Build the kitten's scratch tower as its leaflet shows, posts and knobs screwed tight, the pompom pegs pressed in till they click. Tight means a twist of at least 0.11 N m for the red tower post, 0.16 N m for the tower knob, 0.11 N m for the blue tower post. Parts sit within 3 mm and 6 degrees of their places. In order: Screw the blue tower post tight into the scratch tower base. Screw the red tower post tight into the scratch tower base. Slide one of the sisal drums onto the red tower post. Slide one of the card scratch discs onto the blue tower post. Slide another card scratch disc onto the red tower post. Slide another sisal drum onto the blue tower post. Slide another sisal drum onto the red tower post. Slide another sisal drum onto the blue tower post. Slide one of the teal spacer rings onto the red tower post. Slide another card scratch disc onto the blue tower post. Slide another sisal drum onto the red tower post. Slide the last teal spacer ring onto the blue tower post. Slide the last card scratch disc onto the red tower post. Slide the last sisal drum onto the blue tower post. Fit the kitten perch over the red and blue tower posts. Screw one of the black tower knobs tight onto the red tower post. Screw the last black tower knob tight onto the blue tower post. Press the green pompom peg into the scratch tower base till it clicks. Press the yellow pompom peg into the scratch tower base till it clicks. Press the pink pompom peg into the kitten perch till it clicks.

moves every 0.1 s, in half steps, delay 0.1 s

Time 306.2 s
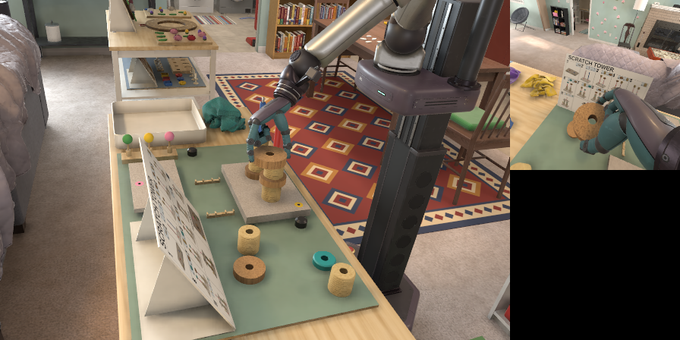C530 R516621471514588455405500470050t515502624i515590625m507545562r490543556l478542551e594513500

R499468634502526501500e498462537
R499468634500526500500e496462538
R502468633500526500500e494464540
R502470633500524500500e491466541
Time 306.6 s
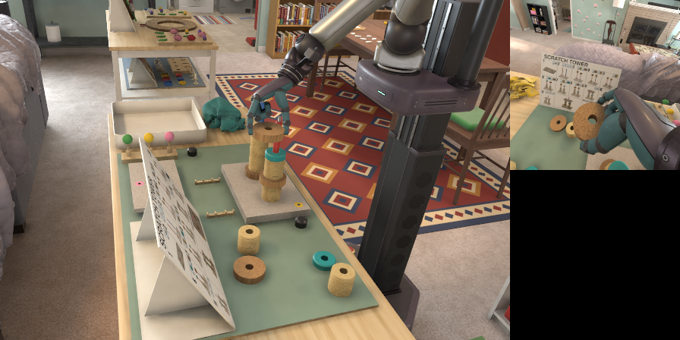C530 R515616493507588454401499484050t515502624i515590625m507545562r490543556l478542551e595506507

R500468632501524498500e489466543
R500468632501526498500e486468544
R499468634500526500500e484468545
R502470633500526500500e483470547
